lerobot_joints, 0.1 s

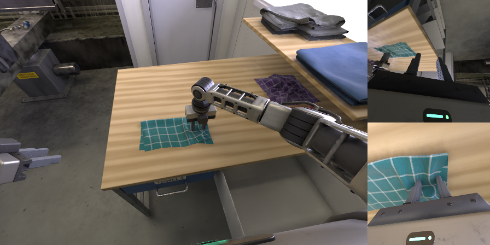R joints 52 22 -67 70 55 -83 41, 498 -134 814, 1 0 -100, 3 -100 0, 38. L joints 93 101 -115 131 74 -38 -1, 355 321 966, 48 -31 -82, 55 84 0, 40. Torso joints 482. Base. Head -9 52. Camera 114 -11 1348, 61 -9 -78, -15 -99 0
{"right_j1.pos": 51.8, "right_j2.pos": 21.8, "right_j3.pos": -67.4, "right_j4.pos": 70.0, "right_j5.pos": 54.7, "right_j6.pos": -83.3, "right_j7.pos": 41.2, "right_grip.pos": 34, "left_j1.pos": 92.6, "left_j2.pos": 100.6, "left_j3.pos": -115.4, "left_j4.pos": 131.0, "left_j5.pos": 74.3, "left_j6.pos": -38.2, "left_j7.pos": -0.6, "left_grip.pos": 36, "t1.pos": 481.5, "forward.pos": 0.0, "left.pos": 0.0, "turn_left.pos": 0.0, "pan.pos": -8.7, "tilt.pos": 51.7}

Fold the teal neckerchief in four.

{"right_j1.pos": 52.0, "right_j2.pos": 22.0, "right_j3.pos": -67.1, "right_j4.pos": 70.0, "right_j5.pos": 55.3, "right_j6.pos": -84.0, "right_j7.pos": 41.0, "right_grip.pos": 37, "left_j1.pos": 92.7, "left_j2.pos": 100.5, "left_j3.pos": -115.4, "left_j4.pos": 131.0, "left_j5.pos": 74.3, "left_j6.pos": -38.3, "left_j7.pos": -0.5, "left_grip.pos": 36, "t1.pos": 481.4, "forward.pos": 0.0, "left.pos": 0.0, "turn_left.pos": 0.0, "pan.pos": -8.8, "tilt.pos": 51.7}
